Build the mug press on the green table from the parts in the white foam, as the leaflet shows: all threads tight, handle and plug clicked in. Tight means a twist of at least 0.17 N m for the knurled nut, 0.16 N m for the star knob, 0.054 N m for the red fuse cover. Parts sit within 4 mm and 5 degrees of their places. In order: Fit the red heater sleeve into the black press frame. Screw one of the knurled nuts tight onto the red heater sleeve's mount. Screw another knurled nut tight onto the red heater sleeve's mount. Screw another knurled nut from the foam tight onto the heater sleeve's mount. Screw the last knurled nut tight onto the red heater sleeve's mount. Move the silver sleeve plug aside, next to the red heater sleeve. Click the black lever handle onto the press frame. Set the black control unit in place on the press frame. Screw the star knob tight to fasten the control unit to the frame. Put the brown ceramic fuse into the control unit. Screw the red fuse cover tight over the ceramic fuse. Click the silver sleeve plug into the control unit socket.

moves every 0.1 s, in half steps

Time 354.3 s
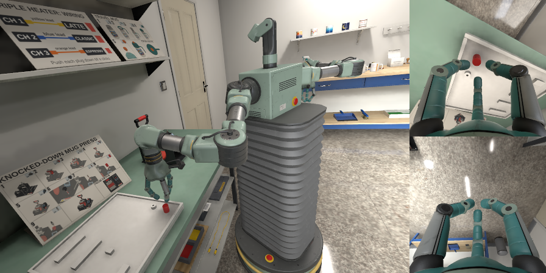C521 R674595598500600500442500581014t500485647i513508646m487507646e704541535 L442610396500600500554500416034t500525646i522487647m478488647e507558373

L493524502
L492540503e493514502
L492548503e496516502
L496548502
L497544500
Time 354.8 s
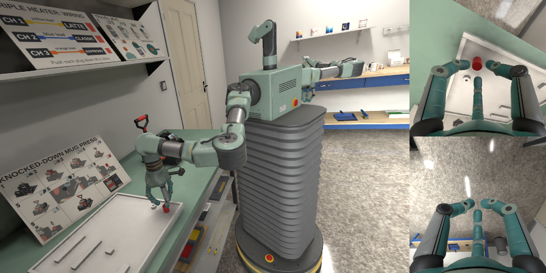C521 R674595598500600500442500581014t500485647i513508646m487507646e704542535 L440618397500600500554500416034t500525646i522487647m478488647e506561373

L499534501
L500520500
hold
hold
hold
hold
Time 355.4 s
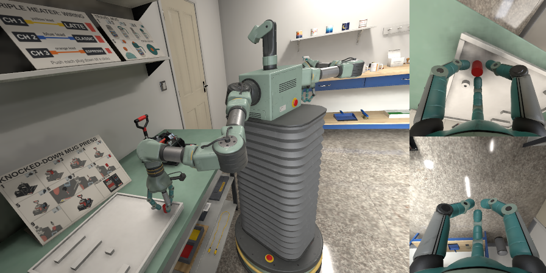C521 R674595598500600500442500581014t500485647i513508646m487507646e704542535 L440622397500600500554500416034t500525646i522487647m478488647e506563374

hold
L500498503
hold
hold
L500500503
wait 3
Lt500497500i496502500m504502500
Lt500489500i489506500m511506500
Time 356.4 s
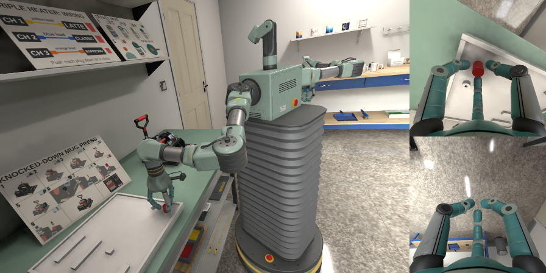C521 R674595598500600500442500581014t500485647i513508646m487507646e704542535 L440622397500600500554500416033t500525646i521488647m478488647e506563374

Lt500489500m511506500
Lt500490500i495503499m505503499
Lt500499499i498502498m503502498
Lt500497498i493504496m507504496
Lt500494496i489507494m512507494
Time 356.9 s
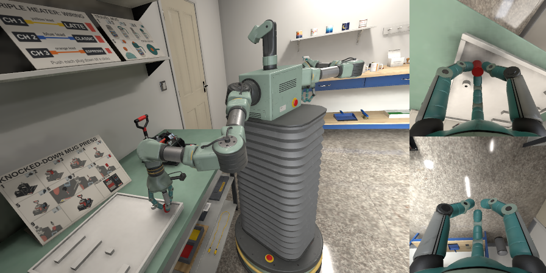C521 R674595598500600500442500581014t500485647i513508646m487507646e704542535 L440622397500600500554500416019t500518647i515491647m485491647e506563374

Lt500491496i488507494m513507494
L499494501t500491496
L499472504
L498448511m511507494
L492438547500506500500
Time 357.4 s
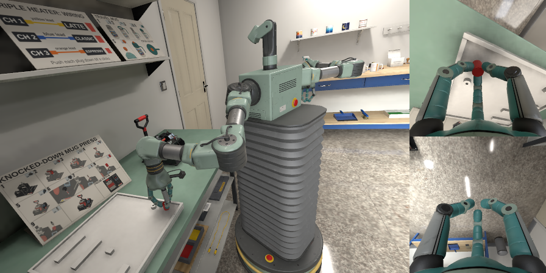C521 R674595598500600500442500581014t500485647i513508646m487507646e704542535 L440620397500600500554500416017t500517646i514492646m486492647e506561373

L487442586500510500500
L483452617500514500500e432486519
L481458631500516500500e419492526
L481460634501518499500e408490535
L481460634501518499500e402486543
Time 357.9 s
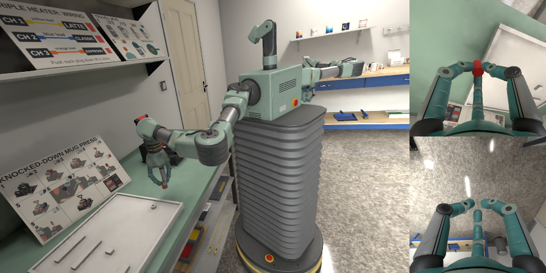C521 R674595598500600500442500581014t500485647i513508646m487507646e704542535 L437609420500600500545500411017t500517646i514492646m486492647e492557377

L481460634501518499500
L481462634500516500500
L482462635500516500500
L482460635501516501500
L481460634503518500500
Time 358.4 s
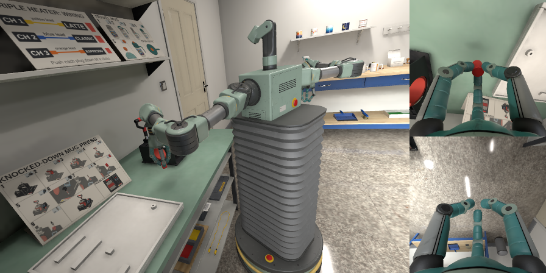C521 R674595598500600500442500581014t500485647i513508646m487507646e704542535 L433601449500600499534499406017t500517646i514492646m486492647e470551390

L481460634503518500500
L482460633501518499500
L482460633500518500500
L482460633500516500500
R501498499 L484462634501516501500e435432616
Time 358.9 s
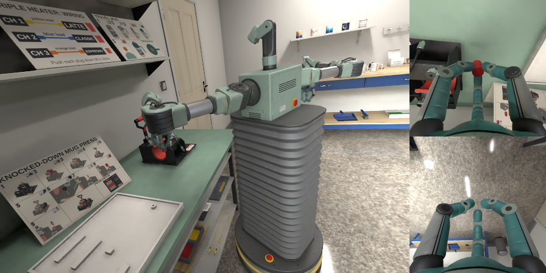C521 R674595599500600500442500581014t500485647i513508646m487507646e704542535 L429593477500600499521499402017t500517646i514492646m486492647e451538411

L482460635501516501500e443434619
L482460633501516501500
L483468625503516500500
L484478615503516500500
L489486587
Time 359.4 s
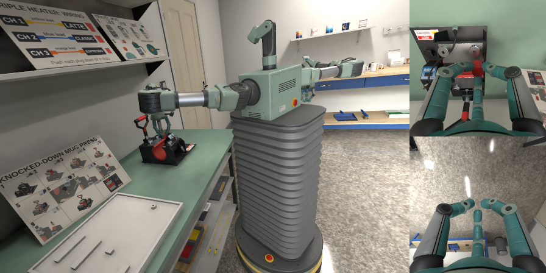C521 R674595599500600500442500581014t500485647i513508646m487507646e704542535 L425586505500600499510499401017t500517646i514492646m486492647e441527437

L492492563501508501500
L493498558500506500500
L491500573500508500500
L486502598501512501500
L483502620501516501500
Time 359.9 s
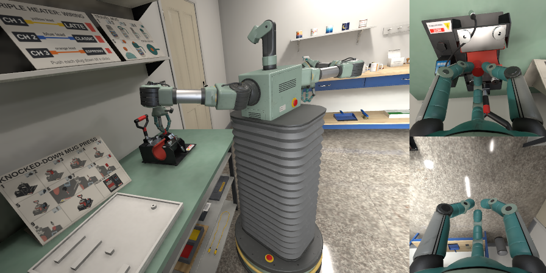C521 R674595598500600500442500581014t500485647i513508646m487507646e704542535 L423586521500600499504499400017t500517646i514492646m486492647e438524453

L482504633501518501500
L481502637500518500500
L482504635500518500500t500491495i489505495
L483504628501518501500
L486516601501514501500
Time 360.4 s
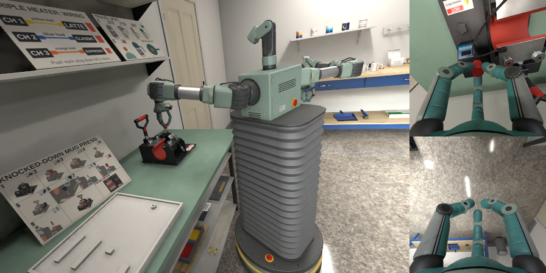C521 R674595599500600500442500581014t500485647i513508646m487507646e704542535 L419587547501600499492499400017t500517646i514492646m486492647e441524484

L490526567
L494524533501504501500
hold
hold
hold
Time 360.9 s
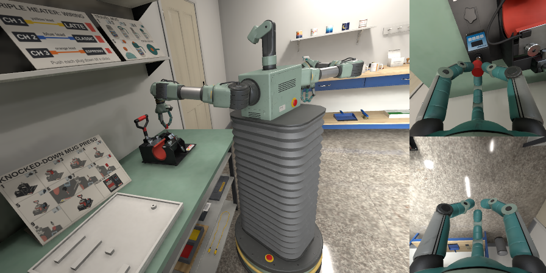C521 R674595599500600500442500581014t500485647i513508646m487507646e704542535 L417591559500600500486500401017t500517646i514491646m486492647e444527494

hold
hold
hold
hold
L500498494
hold
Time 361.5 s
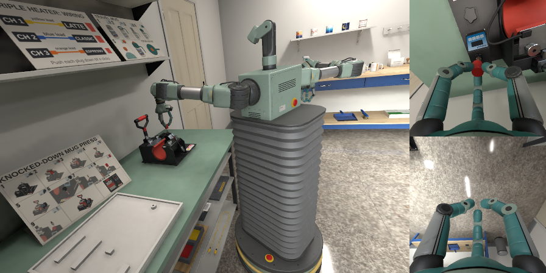C521 R674595599500600500442500581014t500485647i513508646m487507646e704542535 L418591559500600500486500401017t500517646i514491646m486492647e444527494

L500498494
hold
hold
L500504494
L500512494
L498520496t500492497i490507495m512506494
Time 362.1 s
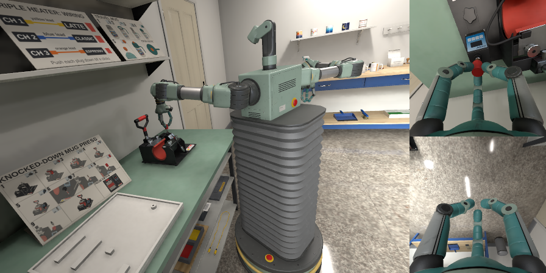C521 R674595599500600500442500581014t500485647i513508646m487507646e704542535 L417592559500600500486500401017t500517646i514491646m486492647e444528493

L500522497
L500522497
L500522497
L500522497
L500520497
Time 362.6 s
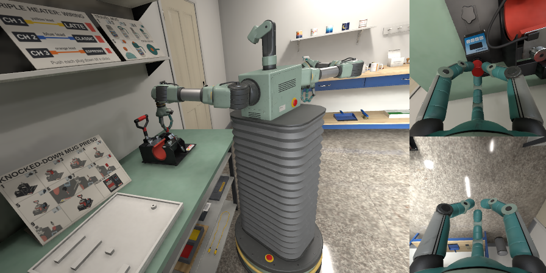C521 R674595599500600500442500581014t500485647i513508646m487507646e704542535 L417597559500600500486500401017t500517646i515492647m486492647e443531493

L500514497
hold
hold
hold
Li488506494m509506495
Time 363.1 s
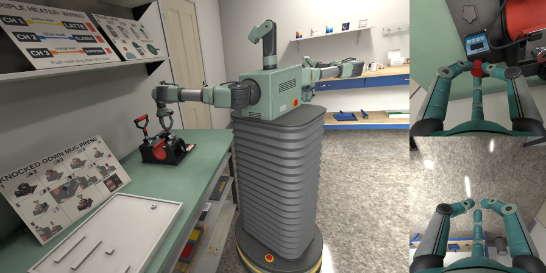C521 R674595599500600500442500581014t500485647i513508646m487507646e704542535 L418597559500600500486500401016t500516645i515492647m487492646e443532494

hold
L498502493
L498488493
L497474494
L498462496
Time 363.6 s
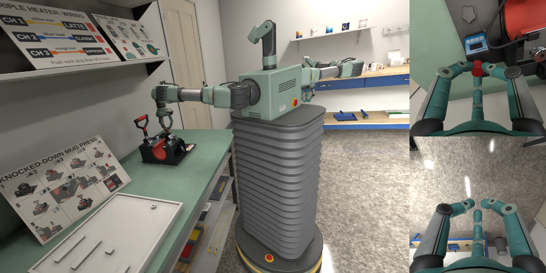C521 R674595599500600500442500581014t500485647i513508646m487507646e704542535 L417596559500600500486500401017t500517646i515492647m486492646e443531493

L503460497
hold
L503486497
hold
hold
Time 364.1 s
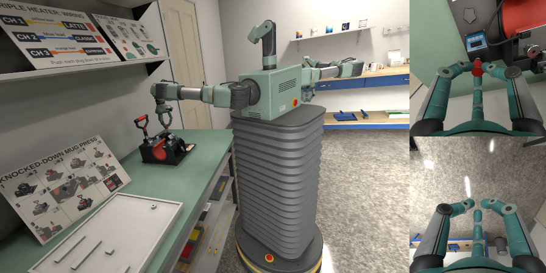C521 R674595599500600500442500581014t500485647i513508646m487507646e704542535 L417591559500600500486500401017t500517646i515492647m486492646e444528493

hold
L498504496
L498510493
L498518493
L500520494t501492496i487506494m510505496
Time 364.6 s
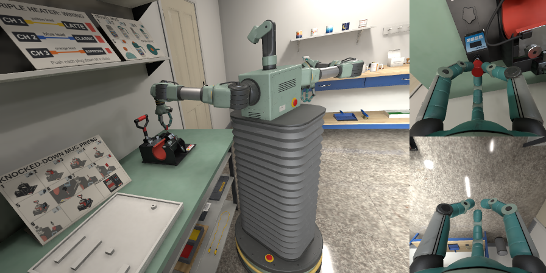C521 R674595599500600500442500581014t500485647i513508646m487507646e704542535 L417593558500600500487500401017t500517646i515492647m486492646e443529493

L500522497
L500522497
L500522497
L500520497
hold
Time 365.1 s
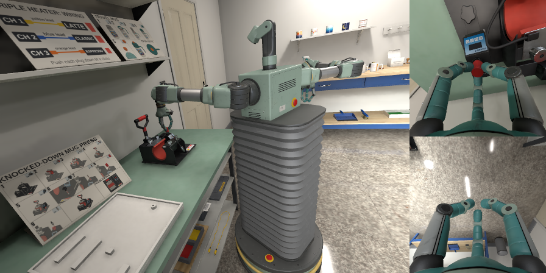C521 R674595599500600500442500581014t500485647i513508646m487507646e704542535 L417597558500600500487500401016t500516646i514491646m486493647e443531493

hold
L500512497i489507494m511504495
hold
hold
hold
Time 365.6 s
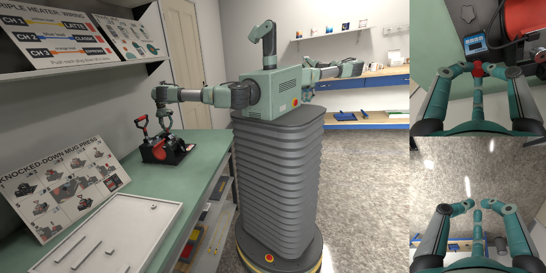C521 R674595599500600500442500581014t500485647i513508646m487507646e704542535 L417597558500600500487500401016t500517646i514492646m486493646e443532493

L500496497
L500482497
L500468497
L500458497
L501466496
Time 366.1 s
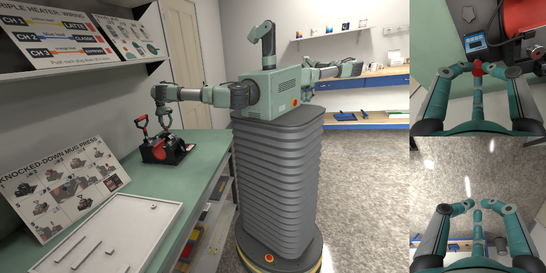C521 R674595599500600500442500581014t500485647i513508646m487507646e704542535 L417594558500600500487500401017t500517646i514492646m486493646e443529493

L503480494
hold
hold
hold
hold
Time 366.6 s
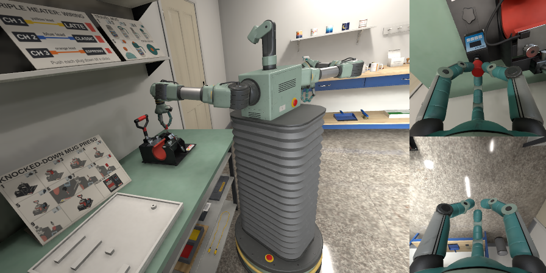C521 R674595599500600500442500581014t500485647i513508646m487507646e704542535 L417591558500600500486500401017t500517646i514492646m486493646e444528493

L500504500
L501510501i489507495m511503496
L501518501
L500520500
L500522497
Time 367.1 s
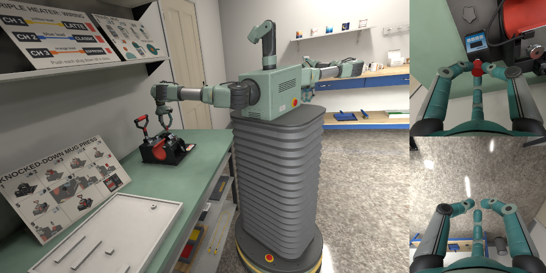C521 R674595599500600500442500581014t500485647i513508646m487507646e704542535 L417594559500600500487500401017t500517645i515492647m486492647e444530494

L500522497
L500522497
L500518497
L500512497
hold
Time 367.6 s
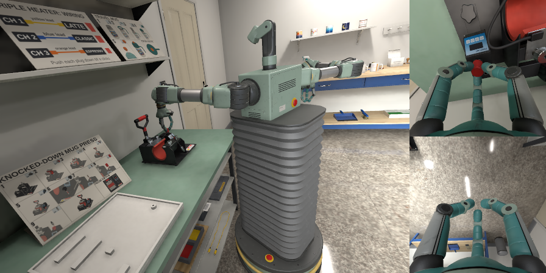C521 R674595599500600500442500581014t500485647i513508646m487507646e704542535 L417599559500600500486500401017t500517645i515492647m486492647e443532494

hold
hold
hold
hold
L501500499500548500500
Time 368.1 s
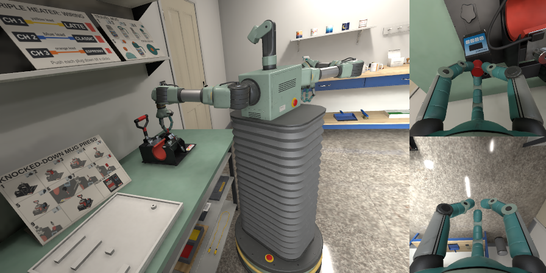C521 R674595599500600500442500581014t500485647i513508646m487507646e704542535 L417599559500600500487500401017t500517646i515492647m487492647e443532494

L501500499500596500500
L501500499500632500500
L500500497500642500500
L500500497500646500500
L500500497500646500500
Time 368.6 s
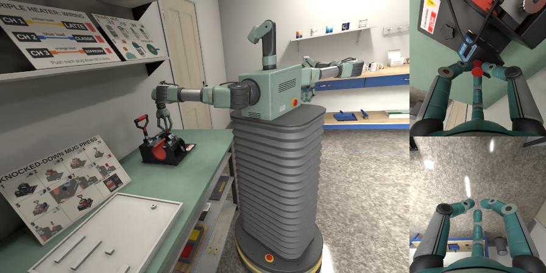C521 R674595599500600500442500581014t500485647i513508646m487507646e704542535 L417599559500600500417500444017t500517646i515492647m487492647e444531494

L500498497500646500500
L500498497500646500500
L500500497500646500500
L500500497500648500500t501492497i487507494m510505495
L500500497501648501500
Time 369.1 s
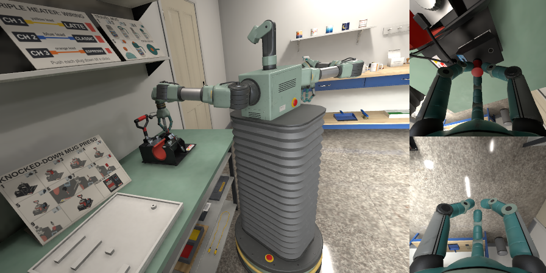C521 R674595599500600500442500581014t500485647i513508646m487507646e704542535 L417599559500600500411500546017t500517646i515492647m486492647e444530494

L500498497501648501500
L500498497501646501500
L500500497500646500500
L500500497500646500500
L499498499500648500500
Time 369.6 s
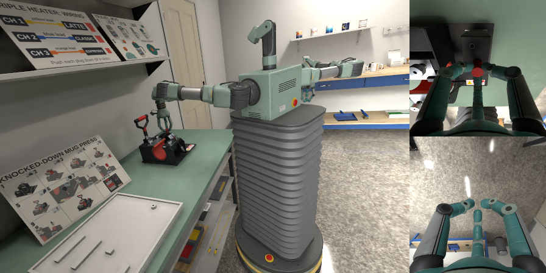C521 R674595599500600500442500581014t500485647i513508646m487507646e704542535 L417599559500600500497500600017t500516646i514491647m486492647e444529495

L499498499500648500500
L499498499501648501500
L500500497501646501500
L500498497500646500500
L500498497500646500500
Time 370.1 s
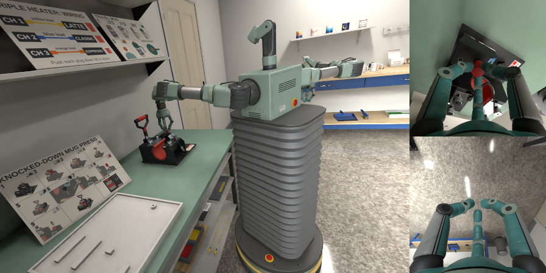C521 R674595599500600500442500581014t500485647i513508646m487507646e704542535 L417599559500600500586500550017t500516646i514491647m485493647e444528495

L500498497500646500500
L500498497501646499500
L500498497500640500500
L500498497500600500500
L500498497500554500500t501492496i489508493m511503495
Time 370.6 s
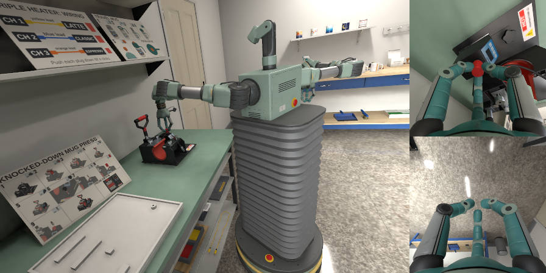C521 R674595599500600500442500581014t500485647i513508646m487507646e704542535 L417599559500600500589500455017t500517646i514491647m485493647e445527495

hold
hold
hold
hold
L501498499500498500500t500496498i494504497m505501498
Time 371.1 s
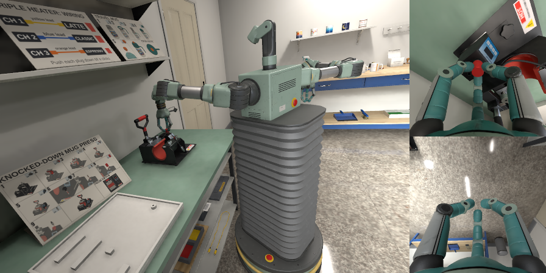C521 R674595599500600500442500581014t500485647i513508646m487507646e704542535 L417599559500600500585500447017t500517646i514492647m486492647e445527495

L500498497500490500500t500501500i499500500m500501500
L500498497500452500500t500502500i501499500m499499500
L500498497500410500500t500503500i502499500m498499500
L500500497500378500500t500503500i503498500m497498500
L500498497500366500500t500505500i506497500m494496500
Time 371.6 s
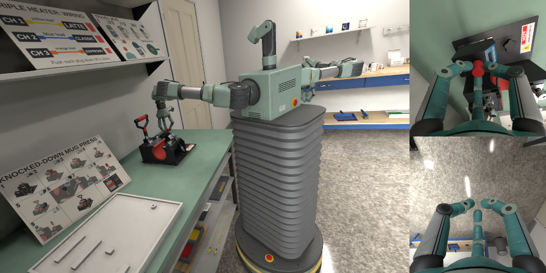C521 R674595599500600500442500581014t500485647i513508646m487507646e704542535 L417599559500600499600500496024t500521646i517490647m483491647e445527495

L500498497501362501500i505497500m495497500
L501498496501360501500
L501498496500360500500
L501498496501360499500
L500498497500360500500
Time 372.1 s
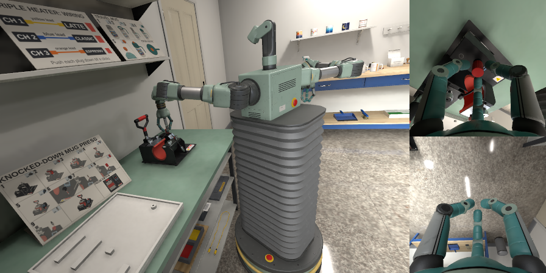C521 R674595599500600500442500581014t500485647i513508646m487507646e704542535 L417599559500600500556500583033t500524646i521488647m479488647e444528495

L500498497500360500500
L500498497500360500500e502502504
L500498497501360501500
L500498497501360501500
L500498497500360500500
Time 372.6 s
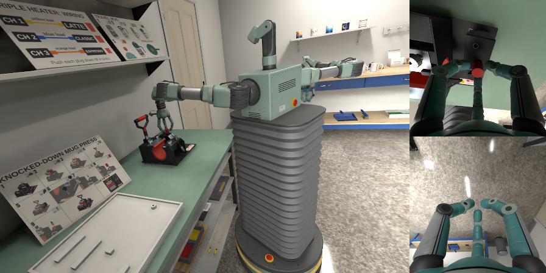C521 R674595599500600500442500581014t500485647i513508646m487507646e704542535 L417599559500600500459500591033t500524646i521488647m479488647e444529494

L500498497500360500500
L500498497500360500500
L501498499500360500500
L501498496500360500500
L501496496500360500500
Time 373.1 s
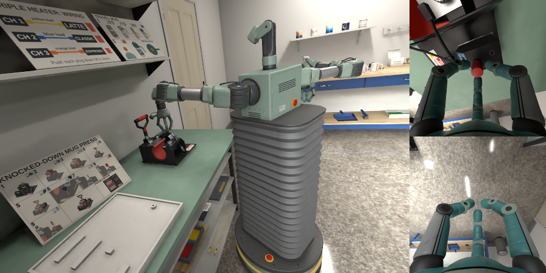C521 R674595599500600500442500581014t500485647i513508646m487507646e704542535 L417599559500600500401500512033t500524646i521488647m479488647e444530494

L501498496500360500500
L500498497500360500500
L500498497500368500500
L500498497500406500500
L500498497500448500500
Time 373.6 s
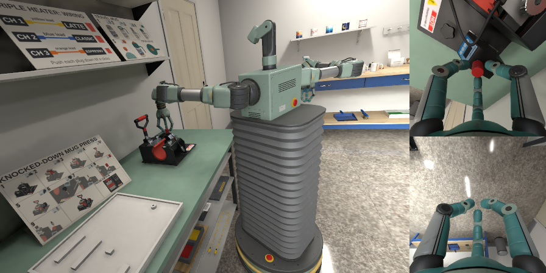C521 R674595599500600500442500581014t500485647i513508646m487507646e704542535 L417599559500600499428500431033t500524646i521488647m479488647e444531494

hold
hold
hold
hold
L500498497500504500500t500493501i492505500m508504500
Lt500489501i489506500m511506500
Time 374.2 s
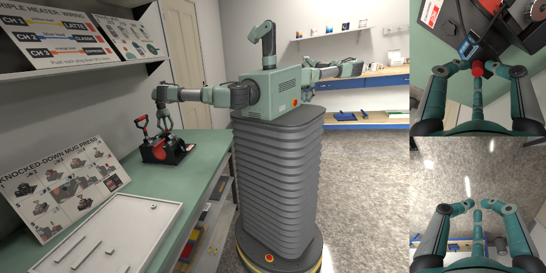C521 R674595599500600500442500581014t500485647i513508646m487507646e704542535 L417599559500600499431500428031t500523646i521488647m480489647e444531494

L501498496500506500500t500489500
L501498496501514501500t500497498i495503497m505503497
L500498497501554501500t500496496i492505494m507504495
L500498497500598500500m508504494
L500496497500630500500i493505496m508503496
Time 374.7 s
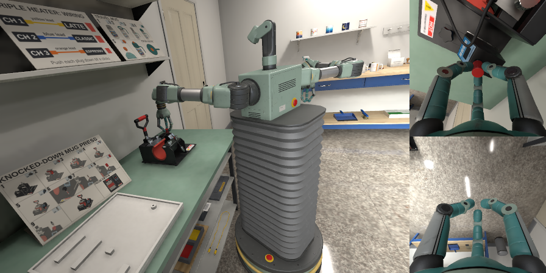C521 R674595599500600500442500581014t500485647i513508646m487507646e704542535 L417599559500600500414500449018t500517646i515491646m486492646e444531494

L500494497500644500500t500495498
L500494497500650500500t500494498i491506496m508504496
L500494497500652500500t500493497i490507495m509505495
L500496497500652500500m510505495
L500496497500650500500i490507494
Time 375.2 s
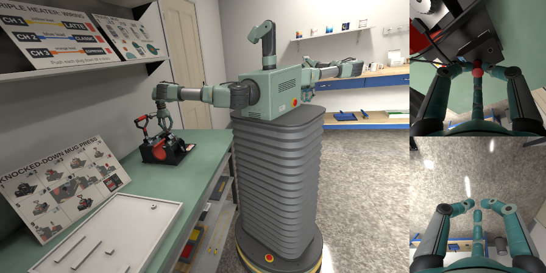C521 R674595599500600500442500581014t500485647i513508646m487507646e704542535 L417599559500600500414500551017t500517646i515491647m486492646e444530494

L500494497500650500500
L500494497500650500500
L500494497501652499500
L500494497501652499500
L500494497500652500500
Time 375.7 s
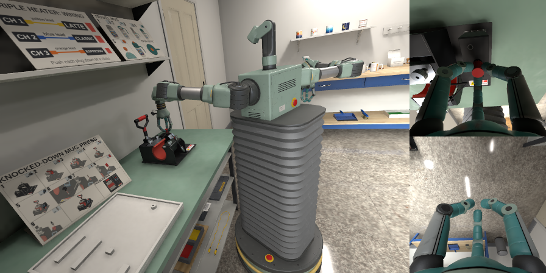C521 R674595599500600500442500581014t500485647i513508646m487507646e704542535 L417599559500600500506500600017t500517646i515491646m486492646e444528495

L500494497500650500500
L500494497500650500500
L500494497500650500500
L500494497501652499500
L501494499501652499500
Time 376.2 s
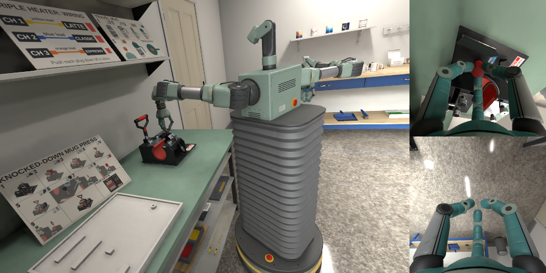C521 R674595599500600500442500581014t500485647i513508646m487507646e704542535 L417599559500600500592500540017t500517646i514491646m486492646e444528495

L501494499500652500500
L503494497501644501500
L501494496500602500500i491507495
L501494496500554500500
hold
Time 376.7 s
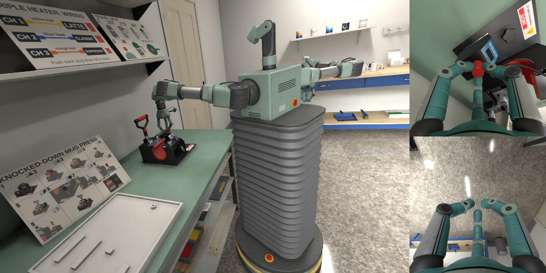C521 R674595599500600500442500581014t500485647i513508646m487507646e704542535 L417599559500600500589500455017t500517646i515492646m486492646e445527495

Lt500495498i495505497m507502497
hold
hold
Li494505497
hold
L503492497
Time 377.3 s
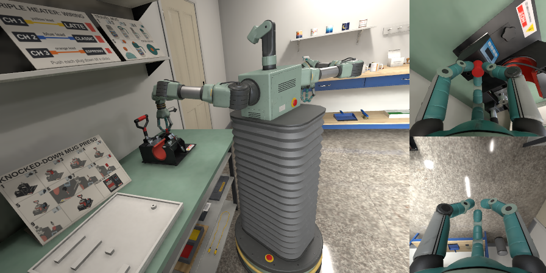C521 R674595599500600500442500581014t500485647i513508646m487507646e704542535 L417599559500600500589500454018t500517646i516492647m486492646e445527495

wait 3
Lt500498499i496503498m503502498
L501492499500490500500t500499500i499500500m500501500
L501492499500450500500t500502500i501499500m499499500
L501494499500406500500t500503500i503498500m498498500
L501496496500374500500t500504500i504498500m497498500
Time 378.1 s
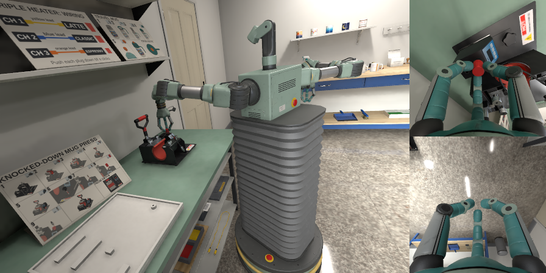C521 R674595599500600500442500581014t500485647i513508646m487507646e704542535 L417598559500600500597500476022t500520647i517491647m484490647e445527495

L501500496500362500500t500505500i505497500m495498500
L501500496500358500500t500503500m495498500
L500500497501356501500
L498498496501356501500
L501498496500356500500
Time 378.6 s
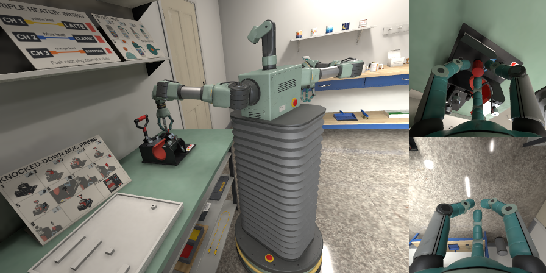C521 R674595599500600500442500581014t500485647i513508646m487507646e704542535 L417599559500600500571500570032t500524647i521488647m479488647e444528495

L501498496500356500500
L500498497500356500500
L500498497501356501500
L500498497501356501500e500502503
L500498497500356500500
